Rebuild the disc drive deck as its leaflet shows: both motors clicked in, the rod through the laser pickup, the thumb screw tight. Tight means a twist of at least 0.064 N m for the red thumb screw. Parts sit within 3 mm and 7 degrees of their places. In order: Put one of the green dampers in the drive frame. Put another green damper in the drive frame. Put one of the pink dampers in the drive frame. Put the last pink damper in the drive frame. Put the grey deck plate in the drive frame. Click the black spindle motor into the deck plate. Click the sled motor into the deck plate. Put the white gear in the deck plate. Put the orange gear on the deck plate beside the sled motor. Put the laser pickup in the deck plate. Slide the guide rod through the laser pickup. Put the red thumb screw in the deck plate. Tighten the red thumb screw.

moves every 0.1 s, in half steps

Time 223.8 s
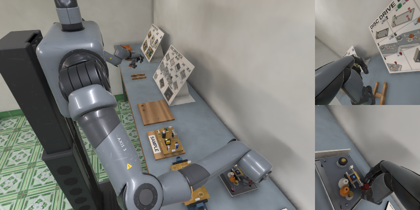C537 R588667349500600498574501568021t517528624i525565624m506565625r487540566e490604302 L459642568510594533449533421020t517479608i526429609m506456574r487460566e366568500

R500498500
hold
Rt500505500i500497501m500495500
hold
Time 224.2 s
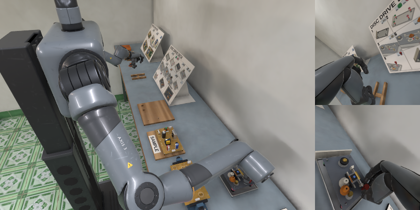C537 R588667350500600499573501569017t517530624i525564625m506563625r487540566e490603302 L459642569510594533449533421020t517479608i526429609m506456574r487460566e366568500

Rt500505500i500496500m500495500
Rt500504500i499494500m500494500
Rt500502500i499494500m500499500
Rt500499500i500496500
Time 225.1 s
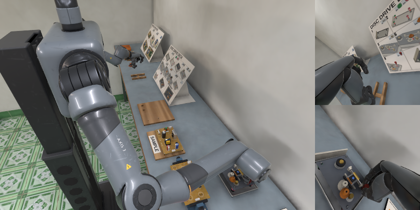C537 R588667349499600499585502553008t517534623i525559624m506559625r487540563e488606303 L459642568510594533449533421020t517479608i526429609m506456574r487460566e366568500

R501500502500602500500t502515495i499493498m500492497r500500497
R502500501501610498500t502517494i499492497m500491496r500500497
R502500501499614498500t502517494i499491497m500490496r500500497
R504500501498614499500
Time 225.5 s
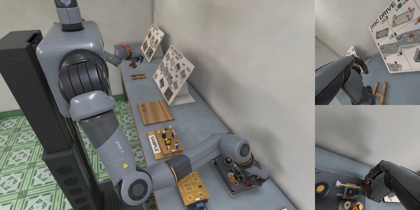C537 R588667350498600500597502478008t517534623i525559624m506559625r487540560e483619319 L459642568510594533449533421020t517479608i526429609m506456574r487460566e366568500

R504500499498614499500r500501498
R502500501498598499500t501512496i500495498m500494497
R502500501498556499500t500503499i500499499m500499499r500500501
R499500502498520499500t500499500i500501500m500501500
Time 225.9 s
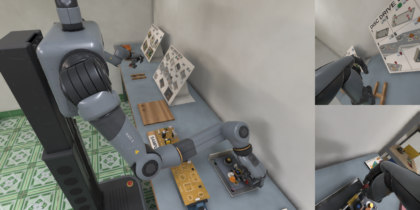C537 R589667350499600500564501423009t516533623i525558624m506559625r487541558e489620337 L459642569510594533449533421020t517479608i526429609m506456574r487460566e366568500

Ri500502500m500502500
Rt501499500i500502500m500502500
Rt500498500i500503500m500502500
Rt500496500i500505500m500505500r500500502
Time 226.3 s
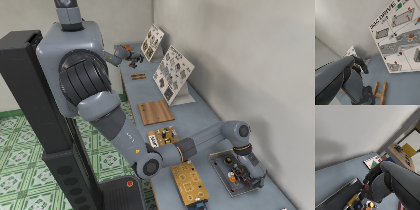C537 R589667350499600500562500422013t517531623i525561624m506562625r487540559e490620337 L459642568510594533449533421020t517479608i526429609m506456574r487460566e366568500

Rm500504500r500500504
R501500498r500500505
Rr500500505
R500500500500486500500
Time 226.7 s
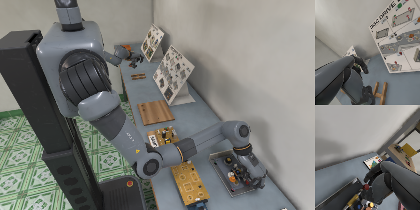C537 R589667350499600500562500422020t517528623i525565624m506566625r487540565e490620337 L459642568510594533449533421020t517479608i526429609m506456574r487460566e366568500

R500500500500444500500
R498500499500406500500r500500501e461498413
R497498497500392500500
R497498497502388501500
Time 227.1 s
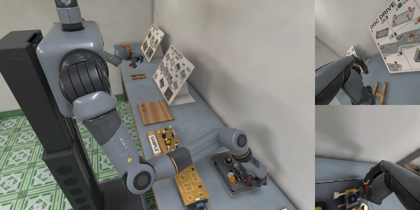C537 R589667350499600499595501468021t517528623i525566624m506566625r487540567e483620323 L459642569510594533449533421020t517479608i526429609m506456574r487460566e366568500

R498498499502386501500
R498498501502388501500
R498496501502394499500
R501496498502404499500
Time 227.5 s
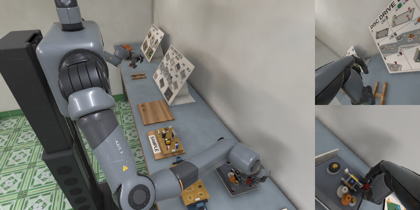C537 R588667350499600498588502547021t517528623i525566624m506566625r487540567e486608305 L459642568510594533449533421020t517479608i526429609m506456574r487460566e366568500

R501496496502440501500
R502496499502476501500
R499498502
hold
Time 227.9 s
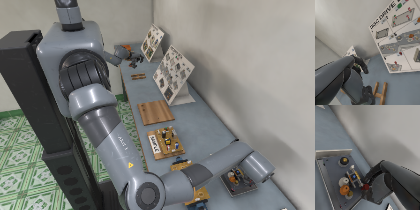C537 R588667350499600499572501569021t517528623i525566624m506566625r487540567e491603302 L459642568510594533449533421020t517479608i526429609m506456574r487460566e366568500

hold
hold
R502500499502500501500
R502500499t500502500i500498500m500497500
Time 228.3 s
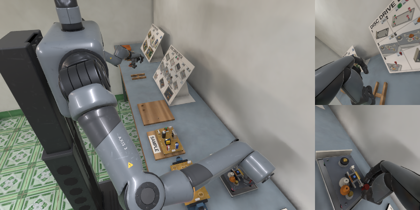C537 R588667349499600499572501569021t517528623i525566624m506566625r487540567e491603302 L459642568510594533449533421020t517479608i526429609m506456574r487460566e366568500

Rt500505500i500496500m500494500
hold
Rt500504500i500496500m500494500
Rt500499500i500496500m500494500
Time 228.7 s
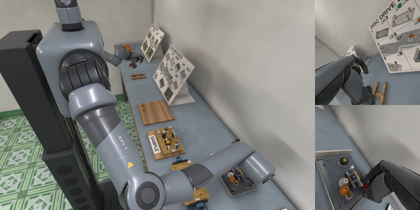C537 R588667349499600500572501569012t517532624i525561624m506560625r487540567e491603302 L459642568510594533449533421020t517479608i526429609m506456574r487460566e366568500

Ri500496500m500499499
Ri500495500m500500499
Rt500502500i500501500m500498499
Rt501508498i500498499m500494498r500500499
Rt501513496i500496498m500492497r500500497
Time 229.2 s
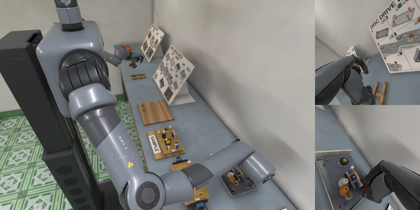C537 R588667349499600500572501569010t517532623i525559624m506558625r487540566e491603302 L459642568510594533449533421020t517479608i526429609m506456574r487460566e366568500

R501502498500508500500t501514496i500494498m500492497
R500502500500540500500t501512496r500500497
R500500500500576500500t501513496i500494498m500492497r500500497
R501500502500598500500t501515495i499493497m500491496r500500497
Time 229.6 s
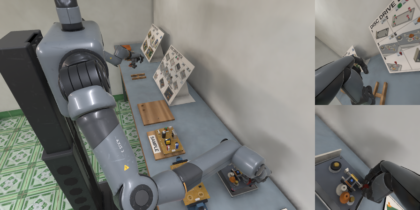C537 R588667349498600500593502538008t517533623i525558624m506558625r487540562e487607304 L459642568510594533449533421020t517479608i526429609m506456574r487460566e366568500

R501502502500608500500t502516494i499492497m500490495r500500497
R501502502501612498500t502517494r500500497
R501500502499614498500m500490496
R504500501498614499500r500501498
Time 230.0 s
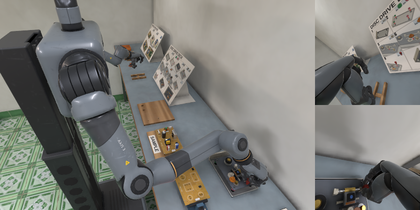C537 R589667350499600501591501458008t517533623i524558624m506557625r487540559e483619321 L459642568510594533449533421020t517479608i526429609m506456574r487460566e366568500

R504502501500612500500t501515496i499493498m500491497
R501500502498580499500t500507498i500497499m500496498
R501500502498534501500t500501500i500501500m500501500r500499501
Rt500499500i500501500
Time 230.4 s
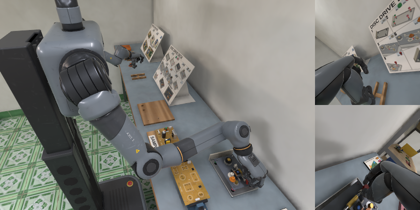C537 R589666350499600500562500422010t516531623i525558624m506558625r487541558e489620337 L459642569510594533448533421020t517479608i526429609m506456574r487460566e366568500

R500502500500500500500t500499500i500502500m500502500
Rt500498500i500503500m500502500
R499502502t500497500i500504500m500504500
Rt501497499
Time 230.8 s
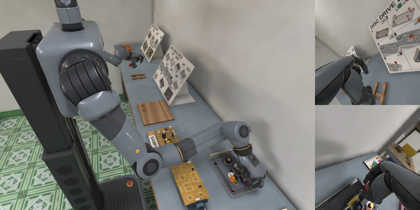C537 R589667350500600500562500422016t516529624i525562624m506561625r487540559e490620337 L459642568510594533449533421020t517479608i526429609m506456574r487460566e366568500

Rt501499499
Ri500502500m500504500r500500503
Rt500501500r500500505
R501500498500468500500t500500501r500500505e486502462
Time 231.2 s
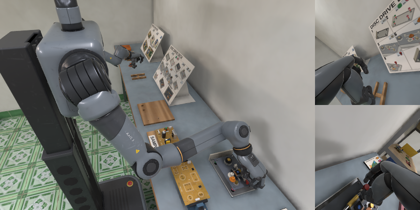C537 R589667350500600500564500424020t517528623i525564624m506565625r487540563e490620337 L459642568510594533449533421020t517479608i526429609m506456574r487460566e366568500

R498500499500422500500i500501501r500500504
R497498497500396500500r500500503
R496496499500388500500i500501500
R498498499502386501500e489460398
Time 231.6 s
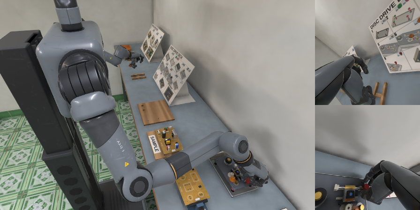C537 R589667350499600499597501478021t517528624i525565625m506566625r487540566e483619320 L459642568510594533449533421020t517479608i526429609m506456574r487460566e366568500

R498498499502386501500
R500498500502392499500
R500498500502398501500
R501496496502418501500
